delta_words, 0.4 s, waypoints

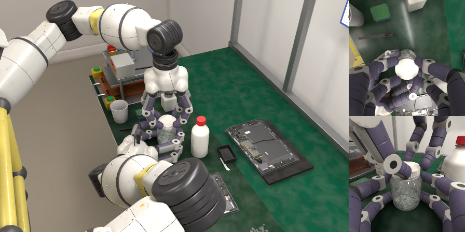R -30 950 983, 56 18 81, 82 -1 -57, 70, tips 29 -49 234, 29 46 233, -29 45 233, -29 -50 234. L -29 874 986, 1 100 0, 100 -1 9, 40, tips 30 32 233, 29 -34 234, -29 -28 232, -29 30 233. Camera 998, 0 66 75, 100 0 0

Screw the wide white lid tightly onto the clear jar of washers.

R left 1 ccw 1 close 15t500530492i500461488m500459487r500543486 L left 1 down 2 away 1 tipleft 1 open 7t500505500i500496500m500496500r500504500
